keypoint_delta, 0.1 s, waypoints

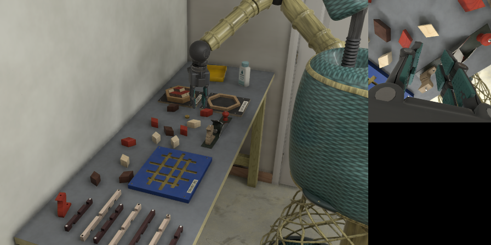R 56 813 1561, -1 100 1, 98 1 20, 36. Base. Camera 957, 0 51 86, 100 1 0

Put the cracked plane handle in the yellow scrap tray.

R517501463498500511501500485 B500500500
